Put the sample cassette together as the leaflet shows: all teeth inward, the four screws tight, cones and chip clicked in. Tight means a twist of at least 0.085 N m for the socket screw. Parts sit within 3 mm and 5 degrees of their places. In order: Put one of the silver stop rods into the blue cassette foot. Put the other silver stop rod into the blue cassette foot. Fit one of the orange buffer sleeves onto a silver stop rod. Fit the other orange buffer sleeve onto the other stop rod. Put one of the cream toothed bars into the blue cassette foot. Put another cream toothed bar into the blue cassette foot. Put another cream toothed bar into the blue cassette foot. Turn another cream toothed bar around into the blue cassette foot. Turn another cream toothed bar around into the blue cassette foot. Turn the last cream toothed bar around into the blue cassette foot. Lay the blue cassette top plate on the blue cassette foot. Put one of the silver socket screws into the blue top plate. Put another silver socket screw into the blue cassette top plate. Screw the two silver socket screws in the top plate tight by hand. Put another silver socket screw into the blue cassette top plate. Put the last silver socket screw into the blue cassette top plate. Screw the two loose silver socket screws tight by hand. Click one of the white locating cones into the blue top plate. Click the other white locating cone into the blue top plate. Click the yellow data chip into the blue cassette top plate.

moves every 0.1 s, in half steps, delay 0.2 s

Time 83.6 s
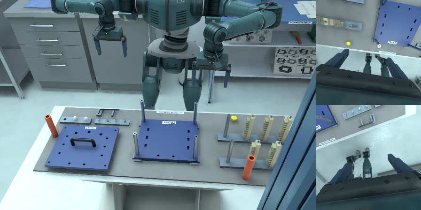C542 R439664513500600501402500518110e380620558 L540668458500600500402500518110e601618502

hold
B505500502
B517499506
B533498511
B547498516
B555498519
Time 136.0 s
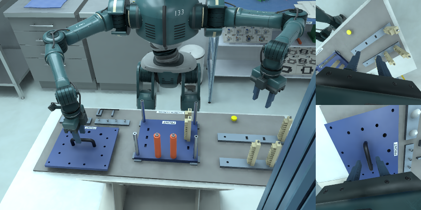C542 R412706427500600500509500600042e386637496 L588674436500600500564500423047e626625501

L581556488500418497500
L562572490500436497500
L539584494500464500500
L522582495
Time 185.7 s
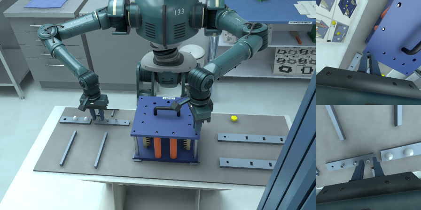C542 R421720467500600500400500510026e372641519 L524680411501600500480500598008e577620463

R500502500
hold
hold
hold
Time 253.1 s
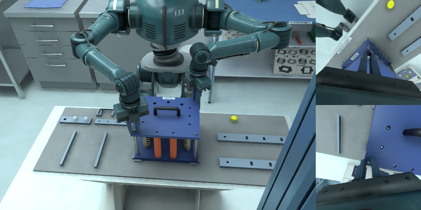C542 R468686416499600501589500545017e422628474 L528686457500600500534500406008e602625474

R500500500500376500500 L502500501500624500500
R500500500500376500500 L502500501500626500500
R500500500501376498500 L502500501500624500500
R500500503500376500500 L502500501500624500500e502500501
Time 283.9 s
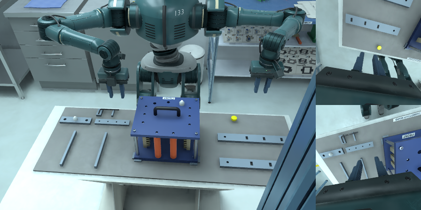C542 R445683461500600500600500490037e382623502 L591678457500600500401500510025e633632519

R384570519
R385572517
R389570516500500500500
R398568515
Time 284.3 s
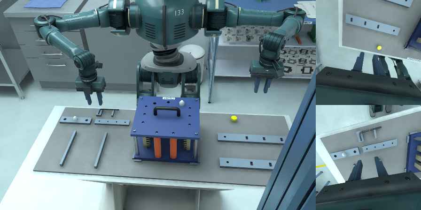C542 R420696465500600501600500491037e371631521 L591678457500600500401500510025e633632519

R413566512
R437560509
R464554506e499504502
R483542501e501500493
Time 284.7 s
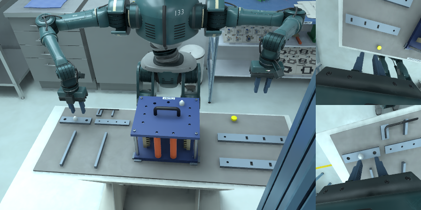C542 R398711468501600501600500491037e368635533 L591678457500600500401500510025e633632519

R496526499
R500512500
hold
hold
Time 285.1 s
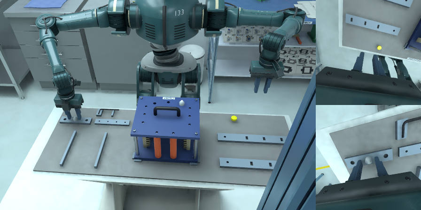C542 R393720469500600501600500491037e368636533 L591678457500600500401500510025e633632519

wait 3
R501504498
R501508498500500500463
hold
R500504500
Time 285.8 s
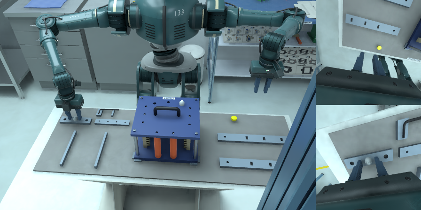C542 R393721469500600501600500491037e368636533 L591678457500600500401500510025e633632519

hold
hold
hold
hold
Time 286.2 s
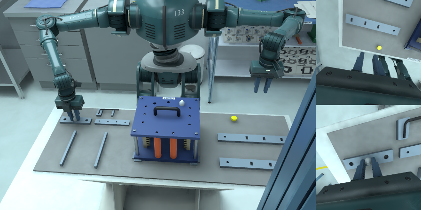C542 R393721469500600501600500491019e368636533 L591678457500600500401500510025e633632519

hold
R500488500
R503472500
R514452499
R530438496
R559430490
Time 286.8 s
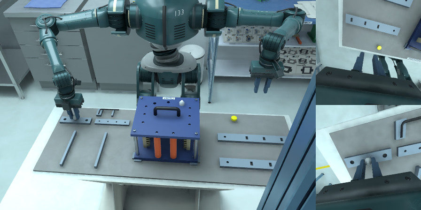C542 R394718469500600501600500491019e368635533 L591678457500600500401500510025e633632519

R587430485
R605430482
R609428480e523476427
R612428480e531468418
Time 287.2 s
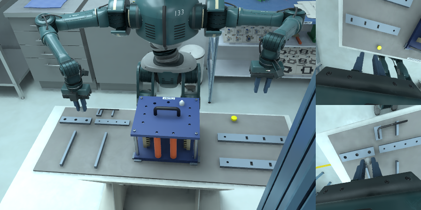C542 R408703467500600500600500491019e368633530 L591678457500600500401500510025e633632519

R615428480e539462415
R619436481
R620444480
R625456478
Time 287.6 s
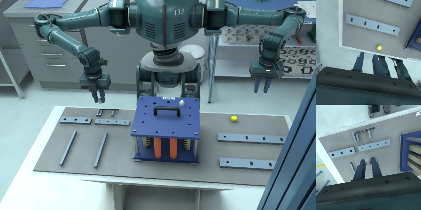C542 R431688463500600501600500491019e374627514 L591678457500600500401500510025e633631519

R629468479
R630482477e594478412
R627490478e599482422
R616498481e596492435
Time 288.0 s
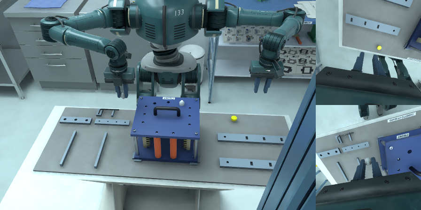C542 R458680458500600501600501491019e389621495 L591678457500600500401500510025e633632519

R601502484e586496450
R577506487
R554508489
R529512494
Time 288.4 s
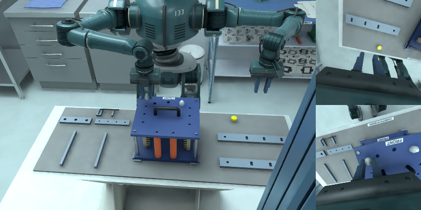C542 R481679454499600501600501490019e409619480 L591678457500600500401500510025e633632519

R510512498
hold
hold
hold
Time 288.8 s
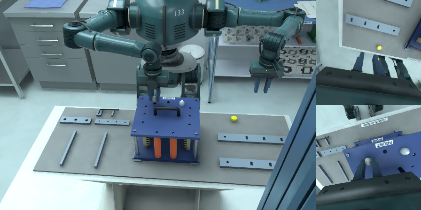C542 R486682453500600501600500490019e416619477 L591678457500600500401500510025e633632519

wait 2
R500506500
R500510500
R500514500
R500514500
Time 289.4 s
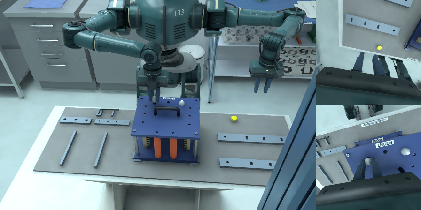C542 R486682453500600500600500491019e416620477 L591678457500600500401500510025e633632519

hold
R500504500
hold
hold
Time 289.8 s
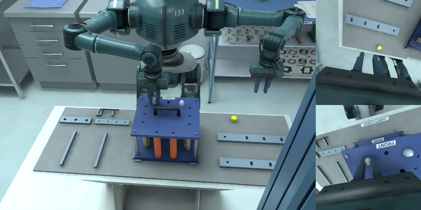C542 R486684453500600501600500490019e416621477 L591678457500600500401500510025e633632519

hold
R500504500
R500510500
R500514500
R500514500
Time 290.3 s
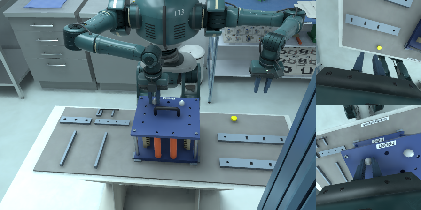C542 R486685453500600501600500491019e416621477 L591678457500600500401500510025e633632519

R500520500
R500524500
R500524500503500500500
hold
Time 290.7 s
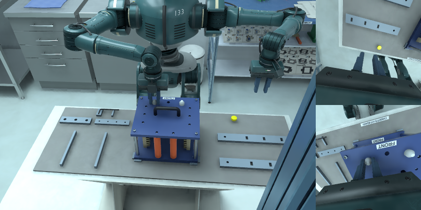C542 R486686453500600500600500490019e416622477 L591677458500600500401500510025e633632519

hold
hold
R499514502
R499506502
R499500502
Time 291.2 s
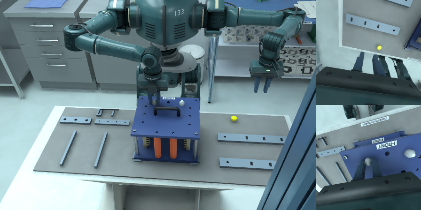C542 R486686453500600500600500490019e416622477 L591678458500600500401500510025e633632519

R499494502
R500492500
hold
hold
R499492502500500500518
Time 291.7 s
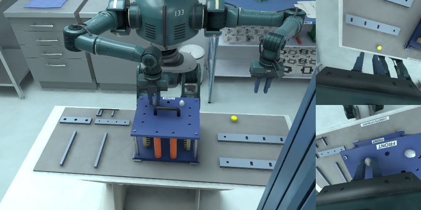C542 R486686453500600501600500491019e416622477 L591678457500600500401500510025e633632519

hold
hold
R500502500
hold
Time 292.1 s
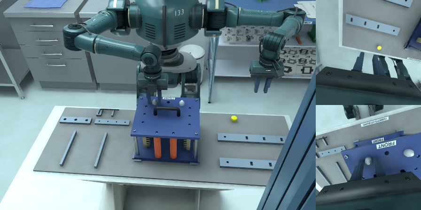C542 R486685454500600501600500491035e415621477 L591677457500600500401500510025e633632519

hold
R502494501 L495512503500500500525
R500480500 L485530505
R488466505 L472554511
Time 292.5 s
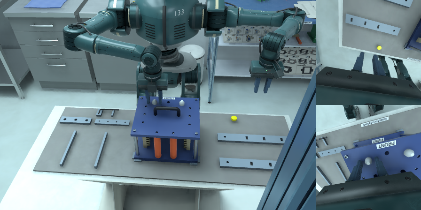C542 R486685453500600501600500491037e415622477 L591678457500600500401500510025e633632519

R466458518 L460578516
R439454532 L452594519
R414456542 L448602521e494508474
R399458550 L451598521e492508467
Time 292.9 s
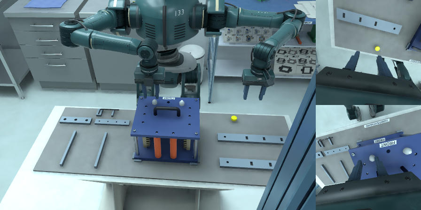C542 R482678456500600501600500491037e412619479 L585691460500600500401500510050e633633518

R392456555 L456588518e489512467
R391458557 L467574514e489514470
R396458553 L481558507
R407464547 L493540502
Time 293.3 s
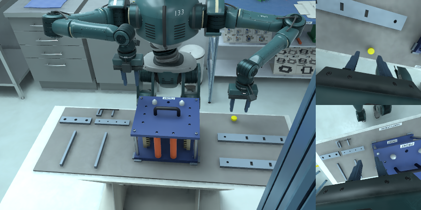C542 R461668466501600500600499490037e393615492 L575710464500600500401500510050e631635512

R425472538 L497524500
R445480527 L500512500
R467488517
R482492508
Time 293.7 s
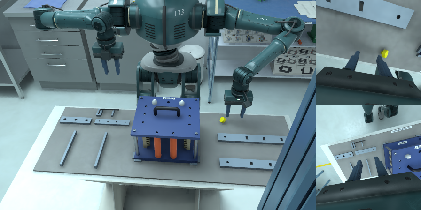C542 R443661475501600501600499490037e379617510 L573718465499600500401499510050e630637508

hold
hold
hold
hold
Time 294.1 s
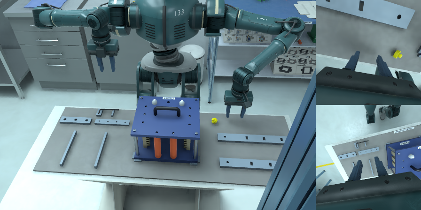C542 R440660477501600501600499491037e376617514 L573718465499600500401499510050e630637508

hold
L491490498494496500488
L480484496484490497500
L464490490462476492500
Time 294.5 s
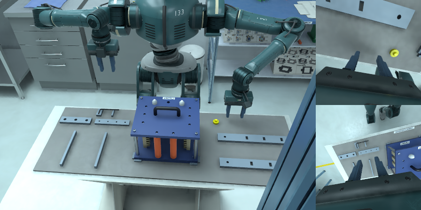C542 R440660477500600501600500491037e376617514 L573718465499600500401499510050e630637508

L449500485444462489500
L439502485431456488500
L441498483425452489500
L442496485427454493500e414574397
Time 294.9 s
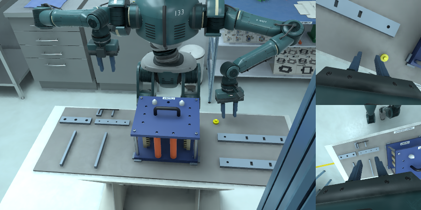C542 R440660477500600501600500491037e376617514 L565717463508595471401506490038e628639505

L451506490447468497500e405548402
L466518494470484498500e417510418
L485520495489494498500e451494453
L496518499e477498480
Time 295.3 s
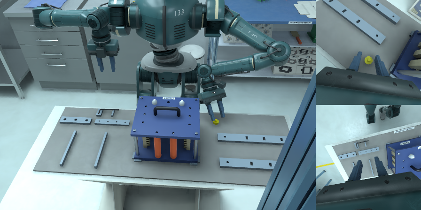C542 R440660477500600501600500491037e376617514 L554718461525575439408500462038e612651485

L500510500500498500500e492500493
hold
hold
hold
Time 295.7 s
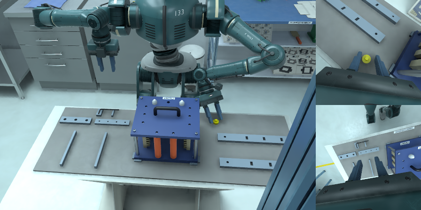C542 R440660477500600501600500491037e376617514 L553721460527573437408499460038e605651479

hold
L504510501500502497500e494494492
Re500494503 L506518502e483490486
R500500500 L504516501500500497500e488492487
L503508500e492496493
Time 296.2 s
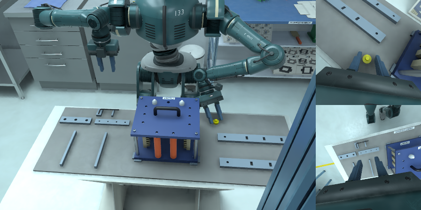C542 R440660477500600501600500491037e376617514 L553722461527573437408501461038e605650478

hold
hold
hold
L503504500501500498461
hold
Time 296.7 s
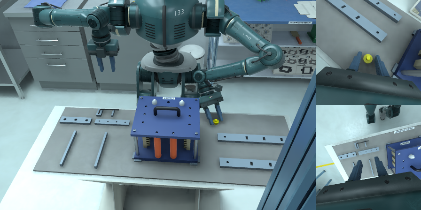C542 R440660477500600501600500491037e376616514 L554723461528572437408501460039e603649476

hold
hold
hold
hold
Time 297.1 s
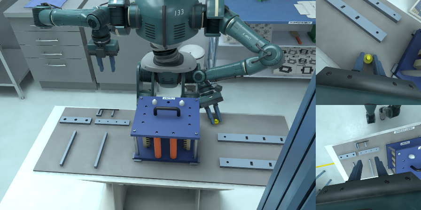C542 R440660477501600501600500491037e376616514 L553723461528572437408501461024e603649476

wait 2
L502494501
L502486501503500500500
L501476498506500502500
L501476498513500506500
L500484500529500515500
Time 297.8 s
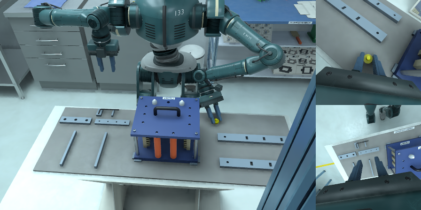C542 R440660477500600501600500491037e376616514 L554722461528573437408501461024e603648476

L499494502543498521500
L499496502549498523500
L497496503550500525500
L496496502550500525500
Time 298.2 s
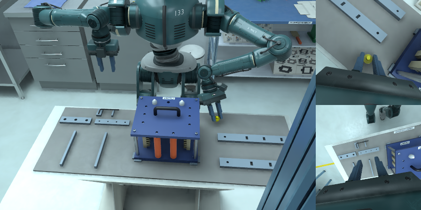C542 R440660477501600501600500491037e376616514 L554718461521585453408501460024e611640481

L497498503550500525500
L497498503551500523500
L496498505551500523500
L495496503550500525500
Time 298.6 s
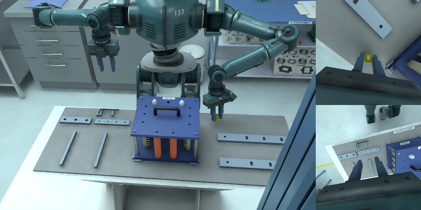C542 R440660477501600501600500491037e376616514 L553718461505599486408499460024e617635488

L496496505550500525500
L496496505550500525500
L497498503551500523500
L497498503550500525500e471520470
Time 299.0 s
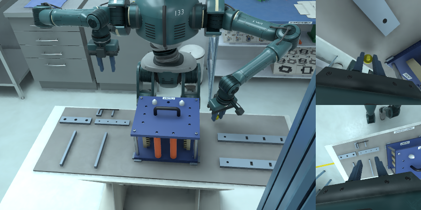C542 R440660477500600501600500491037e376616514 L553717461489597522409498459024e617635488

L496498502549500523500
L497500500541500520500
L497504500533500517500
L500510500518500510500
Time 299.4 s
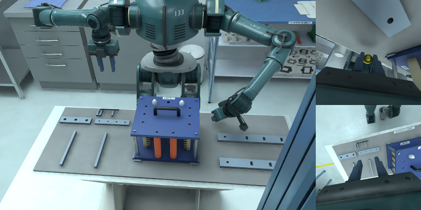C542 R440660477500600501600500490037e376617514 L552716462473580554409498458024e612639482

L500516500
L500518500501500498500
L500516500
L500512500
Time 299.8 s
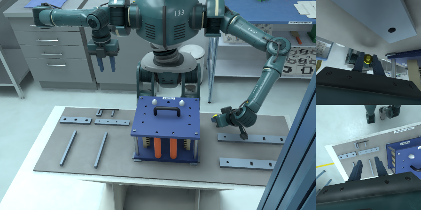C542 R440660477500600501600500491037e376617514 L552718461468568565409497458024e608644479

L500508500
L500504500
hold
hold
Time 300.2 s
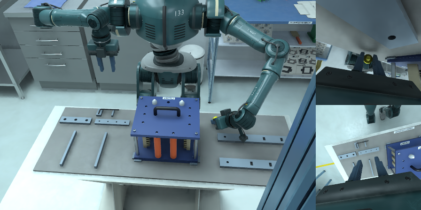C542 R440660477500600501600500491037e376617514 L552721461468568566409498458024e607646479

hold
hold
L500500500500500500514
hold
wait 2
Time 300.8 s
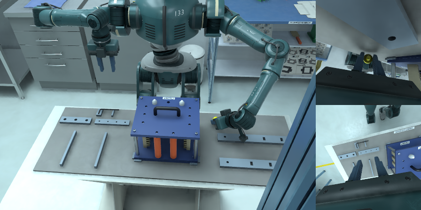C542 R440660477500600501600500491037e376617514 L552721461468568566409498458029e607646479

L500492500
L502476501
L500466500
L500464500
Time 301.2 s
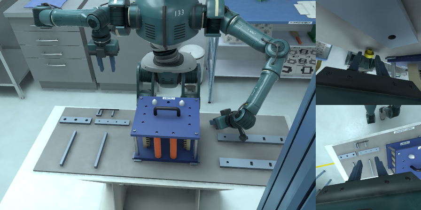C542 R440660477500600501600500491037e376617514 L552720461468568566409498458038e607646479

L500474500
hold
L500498500
hold
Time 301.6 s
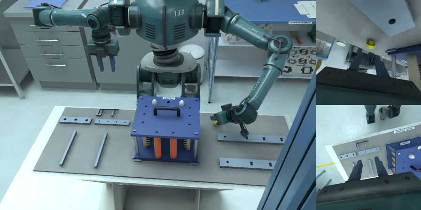C542 R440660477500600501600500491037e376617514 L552714462468568565409498458038e609643480

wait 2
L497492503497500500506
L496488507488500495500
L500496503456500478500
L507510495425500462500
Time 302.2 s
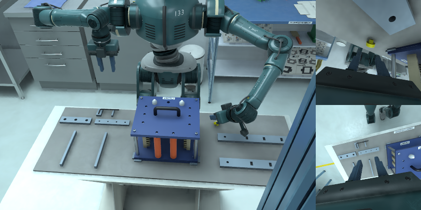C542 R440660477500600501600500491037e376617514 L552713462468569565409497458044e610642480

L505512491413500460500e535448533
L502510491416500462500e517458520
L502506491421500463500e505470504
L503504490421500463500e486494485
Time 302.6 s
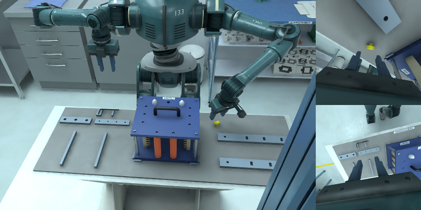C542 R440660477500600501600500491037e376616514 L553714461489597521409499459044e617634487

L502500489422500465500
L498510493441500473500
L496518499465500486500
L499522502484500494500
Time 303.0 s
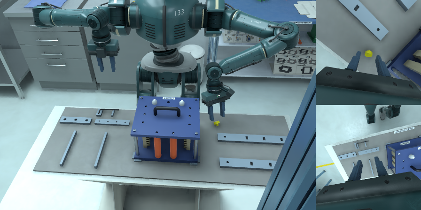C542 R440660477500600501600500491037e376617514 L553715460514594468408500460044e615631485

L500518500
hold
L500504500
hold
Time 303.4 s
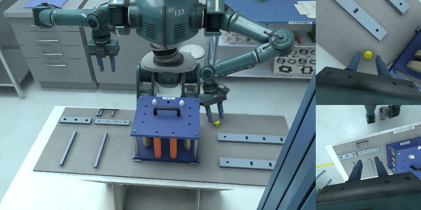C542 R440660477500600501600500491037e376616514 L553719460518589458408499460044e610636480

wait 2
L503510497493502499500
L504520495487504500500
L504518498489504501500
L503510500
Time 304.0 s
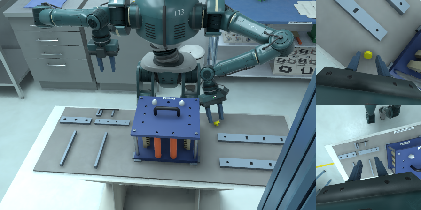C542 R440660477500600501600500491037e376616514 L553720460518588456408499461044e610637480

L500504500
hold
hold
L500500500500500500460
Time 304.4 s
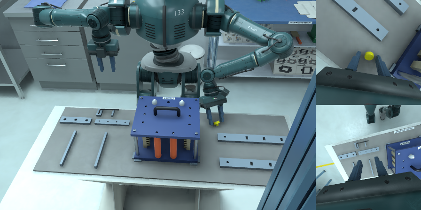C542 R440660477500600501600500491037e376616514 L553723460516586452407497462044e610639480

L500500500500500500460
L500500500500500500460
hold
hold
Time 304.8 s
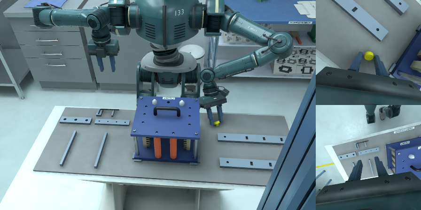C542 R440660477500600501600500491037e376616514 L553723460516586452407497462031e610639480

hold
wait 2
L500488500
L500472500
L500454500
